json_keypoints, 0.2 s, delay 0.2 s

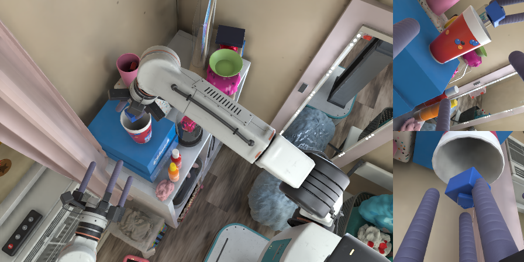R 696 -167 373, 42 10 -90, -88 30 -38, 44. L 658 -7 295, 26 -96 -10, -37 -20 91, 116. Camera 375 87 1094, 16 -36 -92, -88 -48 4
{"right": {"points": [645.9, -179.7, 481.3, 724.6, -176.9, 385.2, 668.1, -157.8, 361.0]}, "left": {"points": [627.2, 108.2, 307.6, 633.0, -20.5, 356.8, 683.0, 6.4, 233.3]}}

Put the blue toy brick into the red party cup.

{"right": {"points": [646.5, -180.9, 464.6, 707.8, -172.2, 361.0, 686.2, -164.9, 351.8]}, "left": {"points": [627.2, 108.2, 307.6, 633.1, -20.6, 356.8, 683.1, 6.3, 233.2]}}
